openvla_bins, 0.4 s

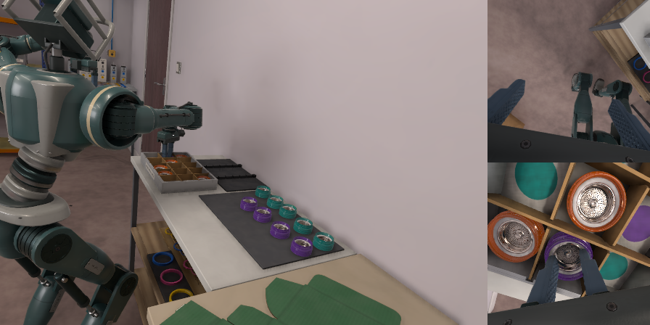R -361 -31 1467, -15 94 30, -41 21 -88, 29. L -692 -323 1347, -15 94 30, 89 26 -37, 110. Base. Camera 499, 15 -94 -30

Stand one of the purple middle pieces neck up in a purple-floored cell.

128 129 128 128 128 128 52 128 128 128 128 128 128 255 128 128 128
